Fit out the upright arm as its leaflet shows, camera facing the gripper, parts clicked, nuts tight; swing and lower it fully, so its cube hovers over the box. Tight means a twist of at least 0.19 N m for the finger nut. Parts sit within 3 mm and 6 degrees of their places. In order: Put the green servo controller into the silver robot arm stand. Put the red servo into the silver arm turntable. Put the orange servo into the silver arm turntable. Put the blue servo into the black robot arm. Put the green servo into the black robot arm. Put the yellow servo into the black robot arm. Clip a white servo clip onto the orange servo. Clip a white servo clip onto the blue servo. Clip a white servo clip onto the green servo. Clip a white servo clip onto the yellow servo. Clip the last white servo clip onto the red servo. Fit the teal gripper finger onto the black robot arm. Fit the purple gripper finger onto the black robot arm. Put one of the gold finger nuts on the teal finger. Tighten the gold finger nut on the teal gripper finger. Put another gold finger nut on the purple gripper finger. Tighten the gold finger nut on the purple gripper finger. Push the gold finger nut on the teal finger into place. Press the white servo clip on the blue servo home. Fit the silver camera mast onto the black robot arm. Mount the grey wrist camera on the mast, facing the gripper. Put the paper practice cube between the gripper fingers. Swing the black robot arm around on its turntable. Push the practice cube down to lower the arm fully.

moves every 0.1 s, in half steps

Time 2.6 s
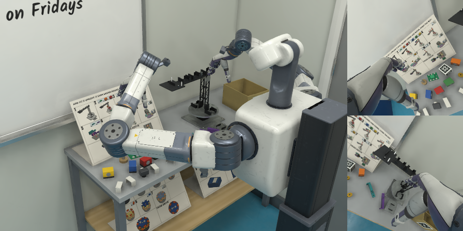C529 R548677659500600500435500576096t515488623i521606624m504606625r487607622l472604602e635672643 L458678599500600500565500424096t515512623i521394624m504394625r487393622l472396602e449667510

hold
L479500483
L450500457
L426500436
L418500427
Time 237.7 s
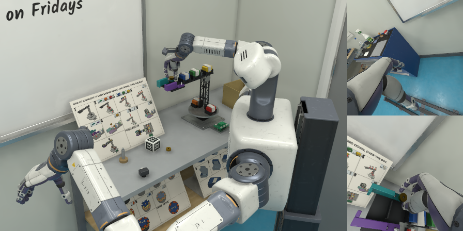C529 R494687681500600500450500586010t505529625i526565626m507545569r490542562l478541555e587643636 L408678452500600500598500480096t515512623i521394624m504394625r487393622l472396602e478669390

Rt512496500i489504500
Rt499501500i501500500m500500501
Rt501499500i497500500m499499504r500500502l501499502
Rt501499500i497500500m499499505
Ri496501500
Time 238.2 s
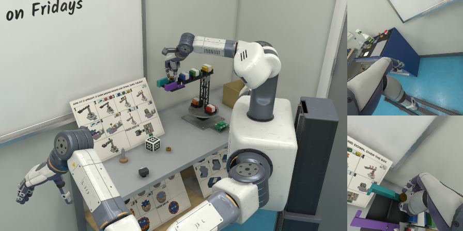C529 R494687681500600500450500586015t513526625i517568626m506544573r490542563l479540557e587643636 L408678452500600500598500480096t515512623i521394624m504394625r487393622l472396602e478669391

R500502500i498500500r500499501l500500502
R499504503r500499501
hold
Rr500499501l500499501
Rr500499501
hold
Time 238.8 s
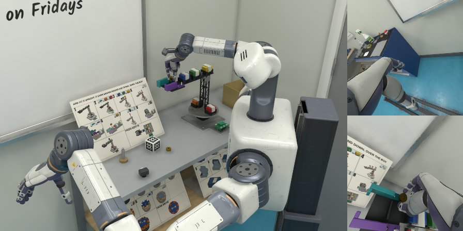C529 R494687682500600500450500586016t515525625i515568626m506543574r490540566l478539559e587643637 L408678452500600500598500480096t515512623i521394624m504394625r487393622l472396602e478669391

Rr500500501
Rt500506500i500494500
hold
Rt500506500i500493500
Rt500500499i500495500
Rt500506498i500494498m500500499r500500499
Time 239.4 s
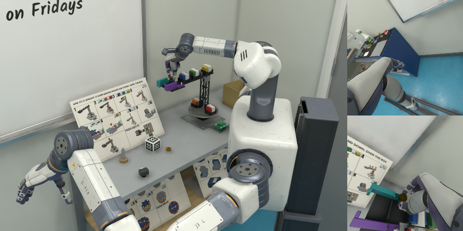C529 R494687682500600500450500586011t515528625i515564627m506543574r490540566l478539559e587643637 L408678452500600500598500480096t515512623i521394624m504394625r487393622l472396602e478669390

Rt501510497i502490497m500500497r500500497l501501498
Rt501514496i502488495
Ri502489496m500500497r500500497l501501497
Rm500500497r500500497
Ri502488497m500500497r500500497l500500498
Rm500500497r500500497l500500498
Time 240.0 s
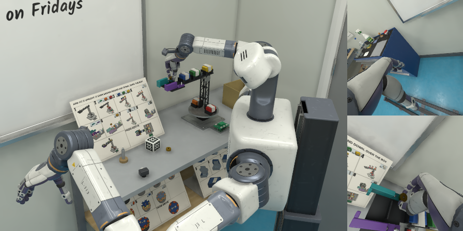C529 R494688682500600500450500586009t515529624i516563625m506544570r490540561l479540556e587643637 L408678452500600500598500480096t515512623i521394624m504394625r487393622l472396602e478669390

hold
Rm500500497r500500497l500501498
hold
Rm500500497r500501497l500501498
hold
Rt501512497m500500497l500501498
